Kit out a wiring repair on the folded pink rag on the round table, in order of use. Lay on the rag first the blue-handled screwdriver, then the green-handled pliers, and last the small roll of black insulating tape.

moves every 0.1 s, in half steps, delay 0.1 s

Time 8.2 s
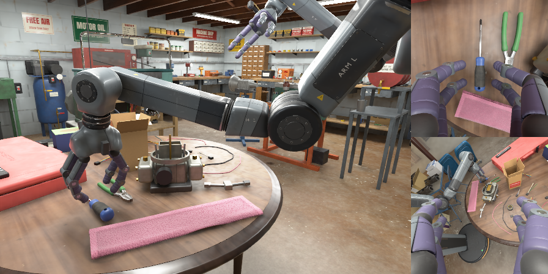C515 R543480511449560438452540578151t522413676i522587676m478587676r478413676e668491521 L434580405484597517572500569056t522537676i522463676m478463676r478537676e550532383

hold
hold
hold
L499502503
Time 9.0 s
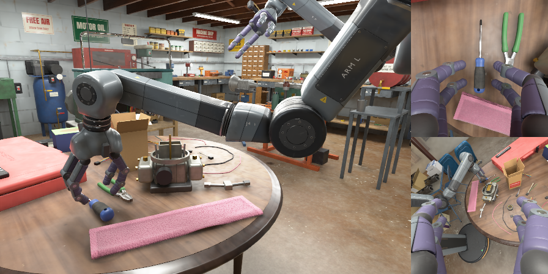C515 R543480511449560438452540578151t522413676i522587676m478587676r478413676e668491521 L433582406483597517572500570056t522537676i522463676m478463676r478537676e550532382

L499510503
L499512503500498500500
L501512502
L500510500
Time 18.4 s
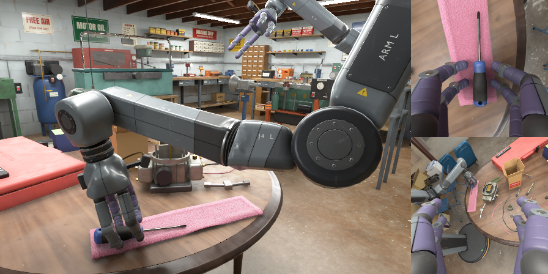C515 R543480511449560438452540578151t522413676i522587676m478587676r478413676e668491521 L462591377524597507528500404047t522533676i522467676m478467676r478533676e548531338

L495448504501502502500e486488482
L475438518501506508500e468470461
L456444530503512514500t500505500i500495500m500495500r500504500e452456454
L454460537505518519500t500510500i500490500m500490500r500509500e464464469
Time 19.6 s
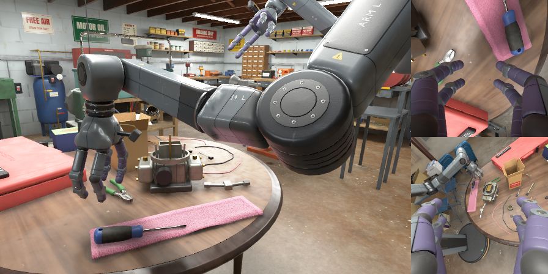C515 R543480511449560438452540578151t522413676i522587676m478587676r478413676e668491521 L438574402489599507475504403066t522543676i522458676m478458676r478542676e533519333

L470498561494534511500
L473500562492534507500
L476504565493534503500
L478508566494534496500
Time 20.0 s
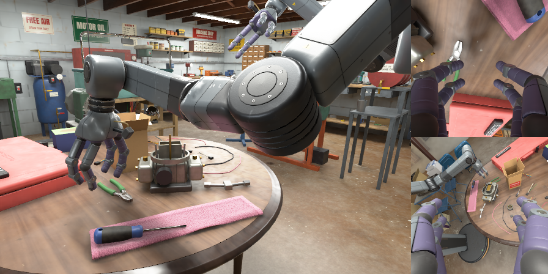C515 R543480511449560438452540578151t522413676i522587676m478587676r478413676e668491521 L432575416487599504451497413066t522543676i522458676m478458676r478542676e525516343

L480510566493534492500
L483512567493534488500
L487518572494530485500
L493526576496522489500
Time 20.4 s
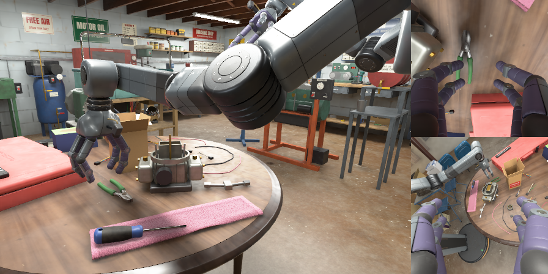C515 R543480511449560438452540578151t522413676i522587676m478587676r478413676e668491521 L429579431498600501431499427066t522543676i522458676m478458676r478542676e517509363

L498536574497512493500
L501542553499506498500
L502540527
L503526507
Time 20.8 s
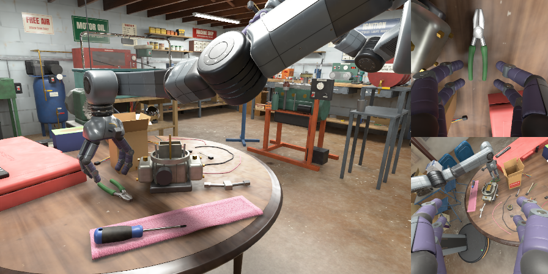C515 R543481512449560438452540578151t522413676i522587676m478587676r478413676e668491521 L429586441501600500428500431066t522543676i522457676m478458676r478542676e516505380

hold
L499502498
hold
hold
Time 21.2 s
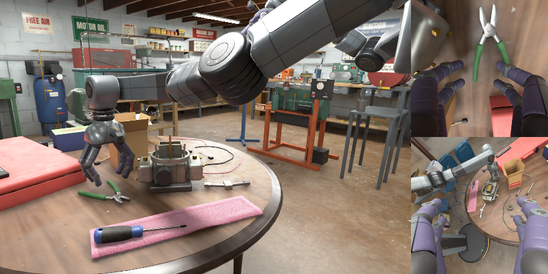C515 R543480511449560438452540578151t522413676i522587676m478587676r478413676e668491521 L429587441500600500428500431066t522543676i522457676m478458676r478542676e516505380

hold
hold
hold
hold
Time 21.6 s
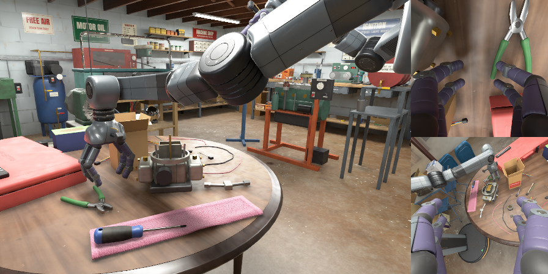C515 R543480511449560438452540578151t522413676i522587676m478587676r478413676e668491521 L429587441500600500428500431066t522543676i522457676m478458676r478542676e516505380

L496500489500498500500t500504500i500496500m500495500r500504500
L491500478500496500500t500513500i500487500m500487500r500513500
L489500472500494500500t500519500i500481500m500481500r500519500
L491498471500492500500t500514500
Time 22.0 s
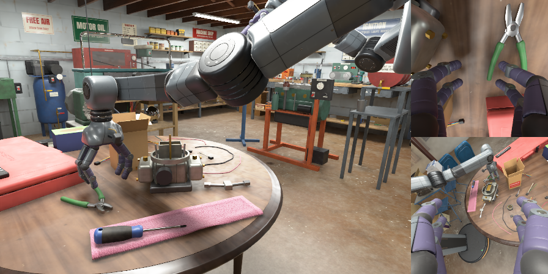C515 R543480511449560438452540578151t522413676i522587676m478587676r478413676e668491521 L427588437500600500430500429090t522555676i522446676m478446676r478554676e516505377

L492498473500492500500m500492500
L490500474500492500500
L489500472499492498500
L489500472499492498500
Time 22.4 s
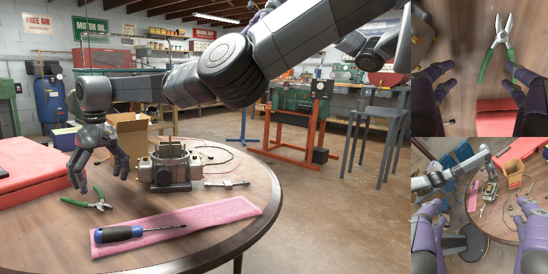C515 R543480511449560438452540578151t522413676i522587676m478587676r478413676e668491521 L425587431500600500435500424104t522562676i522438676m478438676r478562676e516506374

L489500472500492500500
L492500473
L494498485500498500500
L499498496
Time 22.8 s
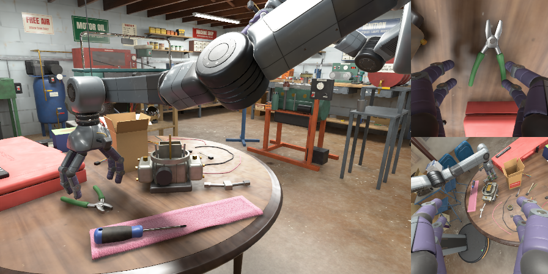C515 R543480511449560438452540578151t522413676i522587676m478587676r478413676e668491521 L423587426501600500438500422104t522562676i522438676m478438676r478562676e515506372

hold
hold
L494500490500502500500
L486500480500504500500
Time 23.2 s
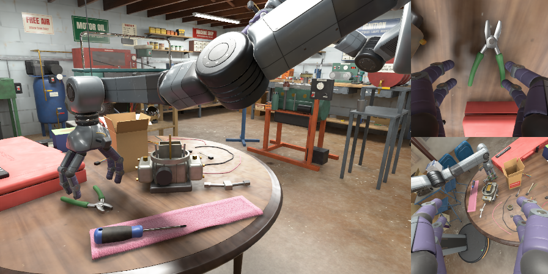C515 R543480511449560438452540578151t522413676i522587676m478587676r478413676e668491521 L422588424501600500437500422104t522562676i522438676m478438676r478562676e515505371

L485500478
L487500484500502500500
L494498490
L499498496
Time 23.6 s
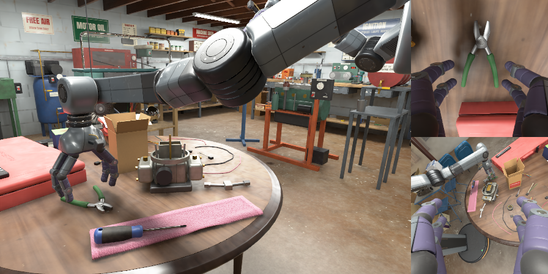C515 R543480511449560438452540578151t522413676i522587676m478587676r478413676e668491521 L420587421501600500436500423104t522562676i522438676m478438676r478562676e514504371

hold
hold
L501516497
L502530495
L503534497
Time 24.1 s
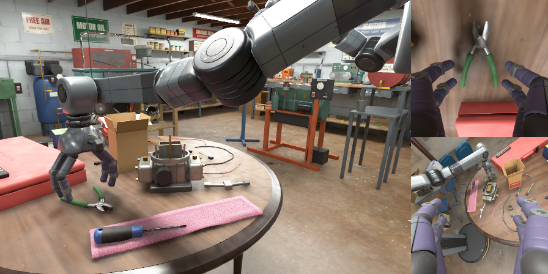C515 R543480511449560438452540578151t522413676i522587676m478587676r478413676e668491521 L420590421501600500436500423104t522562676i522438676m478438676r478562676e514504372

L502528499
L502514499
L500502500
hold
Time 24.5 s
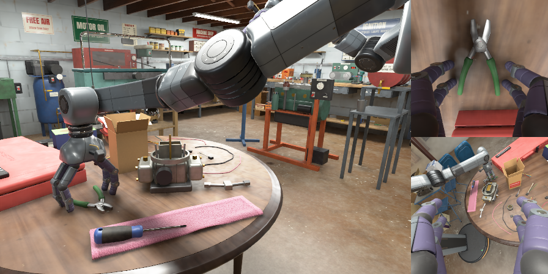C515 R543480511449560438452540578151t522413676i522587676m478587676r478413676e668491521 L421594421501600500436500423104t522562676i522438676m478438676r478562676e515504374

Lt500494500i500505500m500504500r500496500
Lt500486500i500513500m500512500r500488500
Lt500488500i500513500m500512500r500488500
Li500512500m500512500r500488500
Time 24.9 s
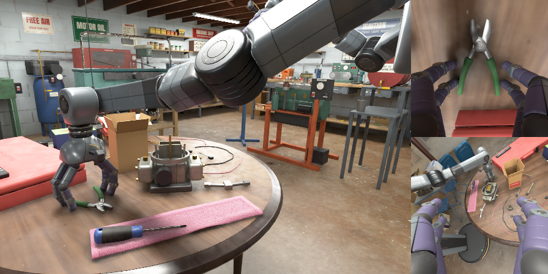C515 R543480511449560438452540578151t522413676i522587676m478587676r478413676e668491521 L421594421500600500436500423082t522550676i522448676m478447676r478554676e515505373

Lt500498500i500505500m500497500r500501500
Lt500497500i500505500
Lt500496500i500505500
Lt500495500
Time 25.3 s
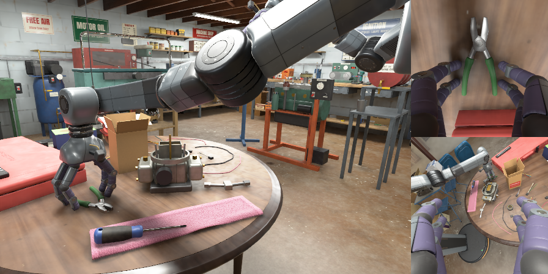C515 R543480511449560438452540578151t522413676i522587676m478587676r478413676e668491521 L421594421500600500436500423071t522546676i522456676m478445676r478553676e515505373

Lt500498500m500504500r500496500
Lt500491499i500513498m500517499r500483499
Lt500483496i500525494m500530496r500470496
Lt500476494i500533490m500536492r500463492
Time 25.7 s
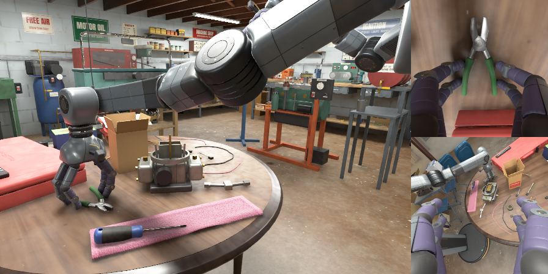C515 R543480511449560438452540578151t522413676i522587676m478587676r478413676e668491521 L421594421501600500436500423048t522535675i522468674m478460675r478539675e515505373

Lt500488497i500518495m500518496r500481496
Lt500486496i500521493m500517496r500480495
L500496500
L500480500
L500460500
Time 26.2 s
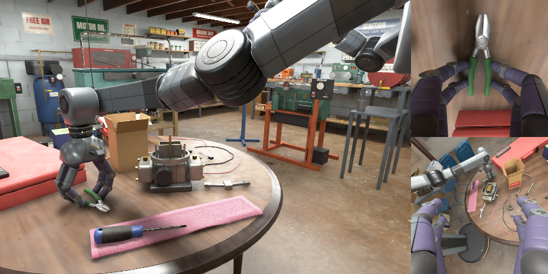C515 R543480511449560438452540578151t522413676i522587676m478587676r478413676e668491521 L421594421501600500436500423041t522532674i522472673m478467674r478534674e515505373

L499442498
L500436500
L500456500
hold
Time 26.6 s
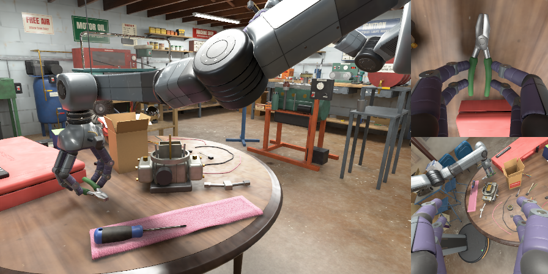C515 R543480511449560438452540578151t522413676i522587676m478587676r478413676e668491521 L420582421500600500436500423041t522532674i522472673m478467674r478534674e514505367

hold
hold
L514482486501498502500
L530468473502494506500
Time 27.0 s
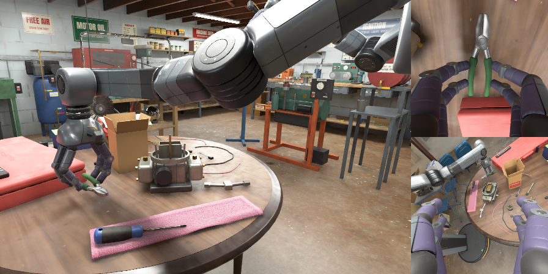C515 R542481512449560438452540578151t522413676i522587676m478587676r478413676e668491521 L422581420500600500436500423041t522532674i522472673m478467674r478534674e515506365

L540468465504488511500
L548476462505482513500e528524390
L551484465507476512500e530512390
L553488471509472513500e538512404
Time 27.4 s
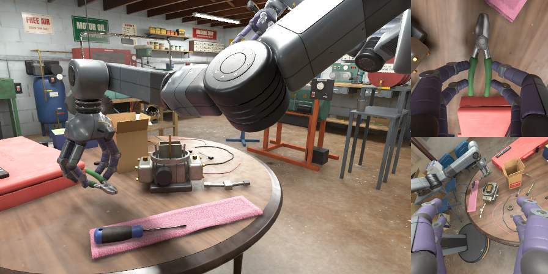C515 R543480511449560438452540578151t522413676i522587676m478587676r478413676e668491521 L431576412490599503447497415041t522532674i522472673m478467674r478534674e521512341

L552492474511468513500
L555494475511468511500
L555494475510468509500
L557494476509468507500
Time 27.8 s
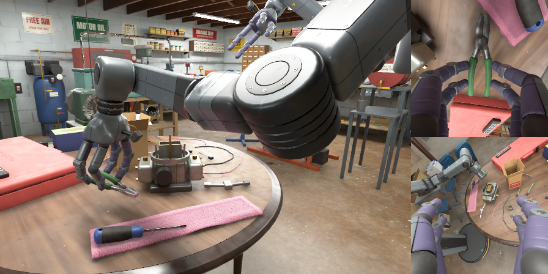C515 R543480511449559438452540578151t522413676i522587676m478587676r478413676e668491521 L441574408480598507467500406041t522532674i522472673m478467674r478534674e532515325

L559496480510466503500
L559500481508466499500
L560502483507466497500
L563502484509466495500
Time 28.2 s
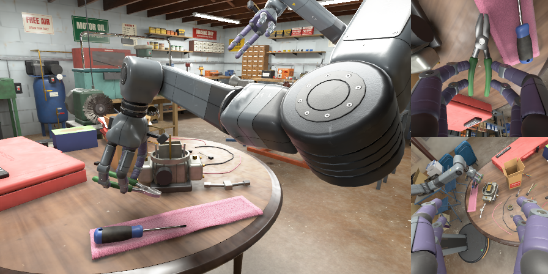C515 R543480511449560438452540578151t522413676i522587676m478587676r478413676e668491521 L454574403476597508492506401041t522532674i522472673m478467674r478534674e544520318

L563504486509466495500
L563506491506466493500
L560508494505466490500
L556508495503468486500
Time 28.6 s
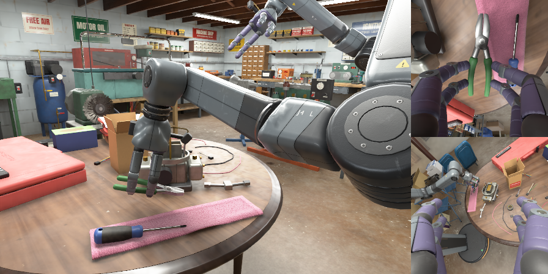C515 R543480511449560438452540578151t522413676i522587676m478587676r478413676e668491521 L468575401478597508519512403041t522532674i522472673m478467674r478534674e556525317

L555508498501468485500
L555512498498468484500
L555514503497470482500
L555518504497472480500
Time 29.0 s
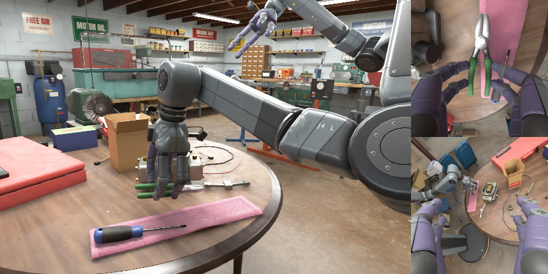C515 R543480511449560438452540578151t522413676i522587676m478587676r478413676e668491521 L481578400487599504544509410041t522532674i522472673m478467674r478534674e562529320

L557524508495474482500
L557534510496480484500
L549540511498488490500
L535542508
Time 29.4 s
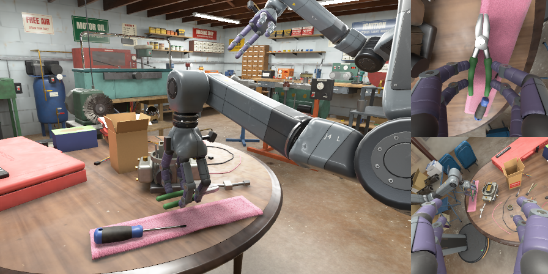C515 R543480511449560438452540578151t522413676i522587676m478587676r478413676e668491521 L494585403500600501560501420041t522532674i522472673m478467674r478534674e568533324

L519538505499500498500
L507530502t500488497i500520495r500481495
L500518500t500494499i500510498m500508499r500491498
L500508500t500501500i500500499m500500501r500500501
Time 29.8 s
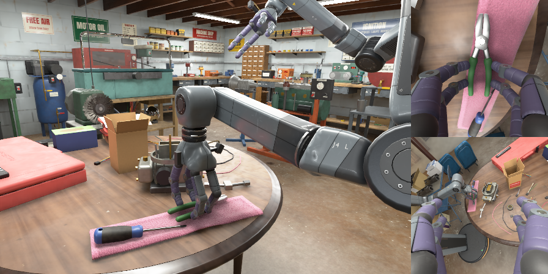C515 R543480511449560438452540578151t522413676i522587676m478587676r478413676e668491521 L497592403500600500560500420041t522532674i522472674m478467674r478534674e570533324

Lt500502500i500499499m500499500r500502500
Lt500502500i500497500m500497500r500502500
Lt500502500i500497500r500502500
Li500498500m500498500r500502500
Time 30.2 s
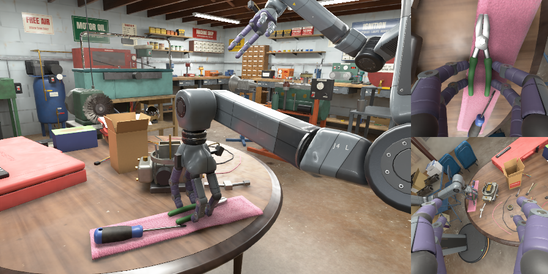C515 R543480511449560438452540578151t522413676i522587676m478587676r478413676e668491521 L497592403500600500560500420046t522535674i522469673m478465674r478536675e570533324

hold
hold
Lt500502500i500496501m500498500
Lt500503501i500494502m500498501r500501501
Lt500503501i500494502m500497501r500502501
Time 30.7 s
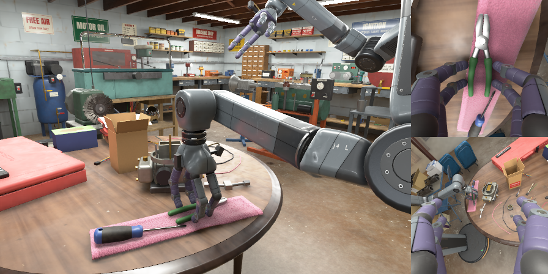C515 R543480511449560438452540578151t522413676i522587676m478587676r478413676e668491521 L497592403500600500560500420052t522537674i522466674m478463674r478538675e570533324

Li500496501m500498501
Lt500502501
L500482500
L500458500
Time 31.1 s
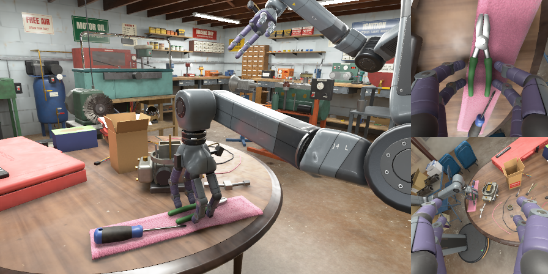C515 R543480511449560438452540578151t522413676i522587676m478587676r478413676e668491521 L497592403500600500560500420059t522540676i522461675m478461675r478539676e570533324

L520446514501498502500
L548448535503494503500i500498501m500499501r500501501e523512515
L568458555507490506500t500501500m500498501r500502501
L575468567512484508500i500498500m500498500r500502500
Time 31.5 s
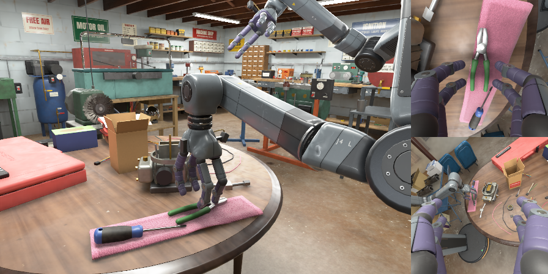C515 R543480511449560438452540578151t522413676i522587676m478587676r478413676e668491521 L505580410497600503563504423062t522540676i522459676m478459676r478541676e574535326

L569478574516476509500i500499500
L562484577518472508500
L554486580518470508500
L548488585520470507500
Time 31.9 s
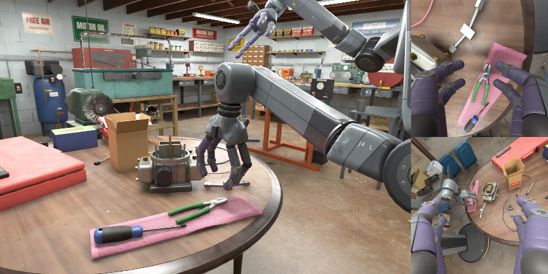C515 R543480511449560438452540578151t522413676i522587676m478587676r478413676e668491521 L519576428489598514577518438063t522541676i522459676m478458676r478542676e585538332

L538490593520470503500
L532492599519470499500
L521496604518470495500
L508498604517470494500
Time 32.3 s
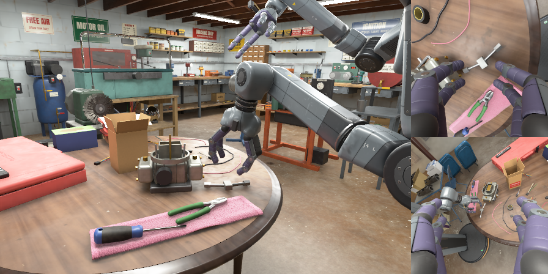C515 R543480511449560438452540578151t522413676i522587676m478587676r478413676e668491521 L525574447484596523587525458063t522541676i522459676m478458676r478542676e591542347

L497498604518470491500
L486500604518470491500
L472504601515470488500
L463506598511470485500
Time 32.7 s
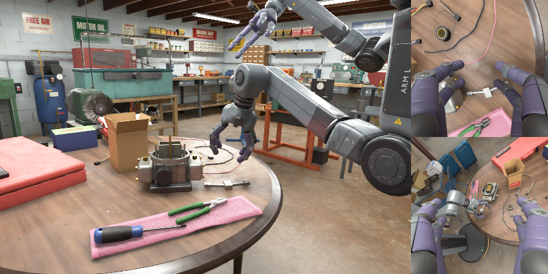C515 R543480511449560438452540578151t522413676i522587676m478587676r478413676e668491521 L523574470484594531596522483063t522541676i522459676m478458676r478542676e591542368

L452508593510472481500e463486594
L442512589507472480500e433484577
L433514582505476481500e426478574
L424516574504480483500e431468578
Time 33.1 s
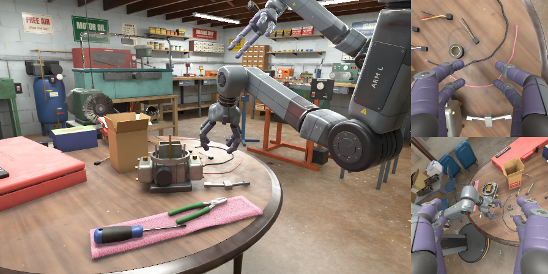C515 R543480511449560438452540578151t522413676i522587676m478587676r478413676e668491521 L511577493491594533600507507063t522541676i522459676m478458676r478542676e579538387

L423518568504486488500
L426522559502494493500
L439528541501498497500
L457532521
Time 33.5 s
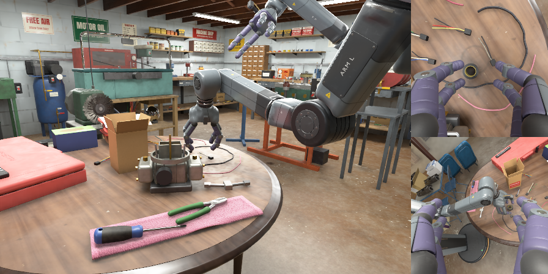C515 R543480511449560438452540578151t522413676i522587676m478587676r478413676e668491521 L496581507496594533599500514063t522541676i522459676m478458676r478542676e566530401

L476526505
L490512497
hold
hold
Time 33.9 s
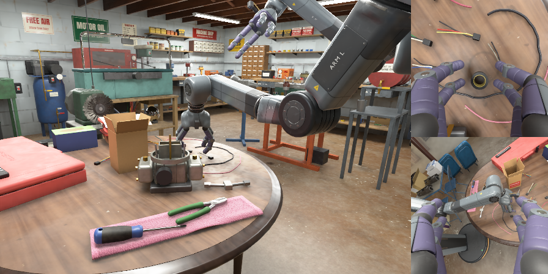C515 R543480511449560438452540578151t522413676i522587676m478587676r478413676e668491521 L493585508496594534599500514063t522541676i522459676m478458676r478542676e564529402

L499504498
L500518500
L500532500
L502534499
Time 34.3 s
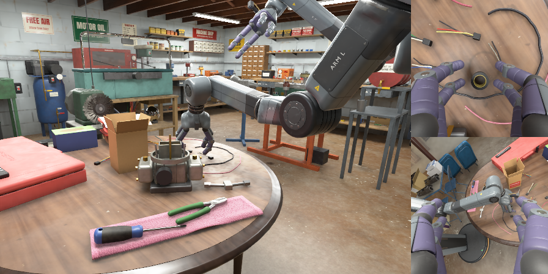C515 R543480511449560438452540578151t522413676i522587676m478587676r478413676e668491521 L493587508495594534599500514063t522541676i522459676m478458676r478542676e564529402

L500528500
L500516500
L500504500
Lt500496500i500504500m500504500r500496500
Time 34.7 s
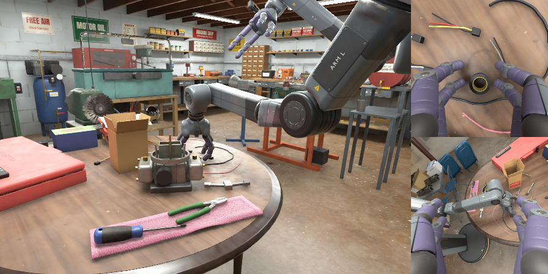C515 R543480511449560438452540578151t522413676i522587676m478587676r478413676e668491521 L493592508495594534599500514063t522541676i522459676m478458676r478542676e564529402

Lt500488500i500512500m500512500r500488500
Lt500488500i500512500
Lt500495500i500505500m500505500r500495500
Lt500498500i500504500m500504500r500495500
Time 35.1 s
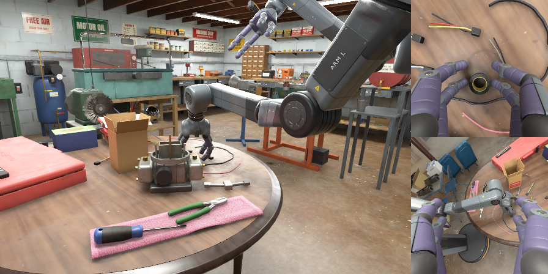C515 R543480511449560438452540578151t522413676i522587676m478587676r478413676e668491521 L493592508495594534599500514042t522530676i522469676m478468676r478533676e564529402

Lt500496499i500505499m500505499r500495499
Lt500492498i500511497m500511497r500489497
Lt500488496i500516495m500517495r500483495
L500498500t500503501i500497501m500502501r500498501
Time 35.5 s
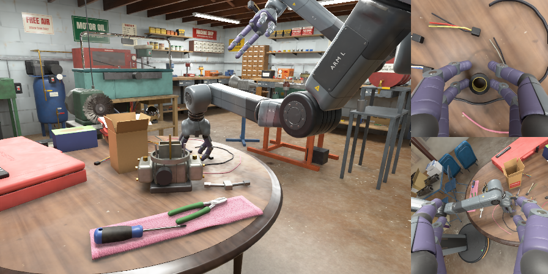C515 R543480511449560438452540578151t522413676i522587676m478587676r478413676e668491521 L493592508495594534599500514019t522520673i522482673m478471675r478530675e564529402

L500480500r500498501
L500460500
L500442500r500496500
L500440500m500503499
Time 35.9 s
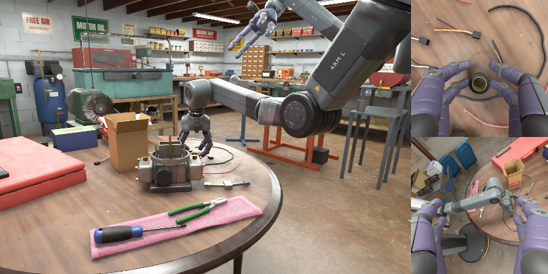C515 R543480511449560438452540578151t522413676i522587676m478587676r478413676e668491521 L493585508495594534599500514037t522528676i522472676m478469677r478531677e564529402

L500462500m500504499r500496499
L500488500r500495499
hold
Lm500505498r500495498
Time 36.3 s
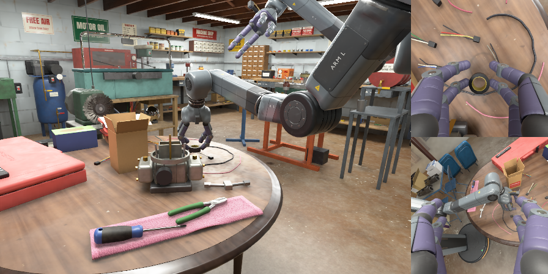C515 R543480511449560438452540578151t522413676i522587676m478587676r478413676e668491521 L493580508495594534599500514037t522529676i522472676m478469677r478530677e564529403

hold
L503496497m500506498r500495498
L517486483r500494499
L532476466499498503500r500494499
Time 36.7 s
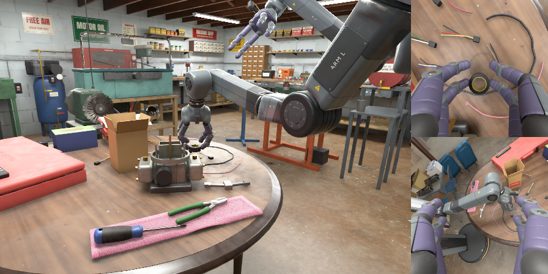C515 R543480511449560438452540578151t522413676i522587676m478587676r478413676e668491521 L494579506495594534599500514037t522529676i522472676m478470676r478530676e566530401

L549476445496498506500m500506499
L560480428495498508500m500507499e553538437
L561488414494498511500r500493498
L559492409492498512500
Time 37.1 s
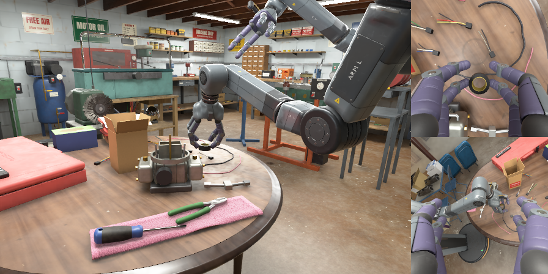C515 R543480511449559438452540578151t522413676i522587676m478587676r478413676e668491521 L506574492488594532599507515037t522529676i522472676m478470676r478530676e578538388

L556496406491498510500m500508498
L552498403494498507500r500493498
L549500400497500503500
L541502396r500492498
